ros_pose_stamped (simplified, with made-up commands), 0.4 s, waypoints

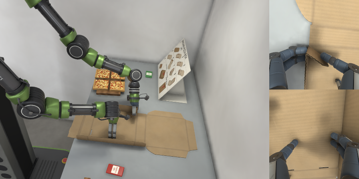R 523 8 839, 5 -1 -100, -2 -100 1, 89, tips 0 -54 146, 12 52 147, -12 53 146. L 633 156 840, 14 -2 -99, -1 -100 2, 31, tips 0 24 128, 12 -25 130, -12 -24 130. Base. Camera 600 -809 1828, 1 77 -64, 99 6 9
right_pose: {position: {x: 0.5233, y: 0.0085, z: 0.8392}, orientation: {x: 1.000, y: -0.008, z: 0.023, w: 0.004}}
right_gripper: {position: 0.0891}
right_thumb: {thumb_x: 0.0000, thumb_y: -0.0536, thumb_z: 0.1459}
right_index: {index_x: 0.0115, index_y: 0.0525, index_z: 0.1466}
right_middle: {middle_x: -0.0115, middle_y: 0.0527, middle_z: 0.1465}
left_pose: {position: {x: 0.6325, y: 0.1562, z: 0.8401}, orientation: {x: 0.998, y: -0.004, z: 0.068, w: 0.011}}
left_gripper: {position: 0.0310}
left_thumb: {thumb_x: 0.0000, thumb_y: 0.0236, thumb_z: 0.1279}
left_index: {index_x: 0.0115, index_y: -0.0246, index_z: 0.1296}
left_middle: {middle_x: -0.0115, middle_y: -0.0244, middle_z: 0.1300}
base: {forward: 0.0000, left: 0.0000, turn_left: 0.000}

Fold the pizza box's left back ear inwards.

right_pose: {position: {x: 0.5212, y: 0.0078, z: 0.8305}, orientation: {x: 1.000, y: -0.002, z: 0.026, w: -0.008}}
right_gripper: {position: 0.0741}
right_thumb: {thumb_x: 0.0000, thumb_y: -0.0522, thumb_z: 0.1463}
right_index: {index_x: 0.0115, index_y: 0.0517, index_z: 0.1466}
right_middle: {middle_x: -0.0115, middle_y: 0.0402, middle_z: 0.1485}
left_pose: {position: {x: 0.6564, y: 0.1593, z: 0.8391}, orientation: {x: 0.998, y: -0.005, z: 0.067, w: 0.011}}
left_gripper: {position: 0.0481}
left_thumb: {thumb_x: 0.0000, thumb_y: 0.0326, thumb_z: 0.1294}
left_index: {index_x: 0.0115, index_y: -0.0322, index_z: 0.1308}
left_middle: {middle_x: -0.0115, middle_y: -0.0326, middle_z: 0.1300}
base: {forward: -0.0001, left: 0.0000, turn_left: 0.000}
